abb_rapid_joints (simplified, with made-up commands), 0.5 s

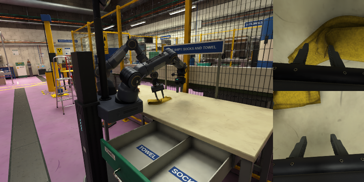R joints 1 69 14 45 -34 79 103, 634 -161 912, -12 -1 -99, 99 7 -12, 56. L joints -44 63 -20 95 0 20 81, 481 -66 862, 22 -12 -97, -71 66 -25, 46. Torso joints 567. Base. Camera -467 -935 1249, 60 77 -24, 78 -62 -5
T_ROB_R: MoveAbsJ [0.7,68.8,14.1,45.4,-33.6,78.6,103.0], v10, fine, tool0;
T_ROB_R: g_MoveTo 56.4;
T_ROB_L: MoveAbsJ [-44.3,63.0,-19.9,94.8,-0.5,20.0,80.9], v10, fine, tool0;
T_ROB_L: g_MoveTo 45.9;
Set_torso [567.4];
Set_base [0.0,0.0,0.0];

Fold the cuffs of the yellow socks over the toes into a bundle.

T_ROB_R: MoveAbsJ [0.7,68.7,14.1,45.5,-33.6,78.6,103.0], v10, fine, tool0;
T_ROB_L: MoveAbsJ [-43.0,66.3,-19.5,85.0,-0.1,26.3,80.5], v100, fine, tool0;
T_ROB_L: g_MoveTo 55.8;
Set_base [-0.1,0.1,0.0];
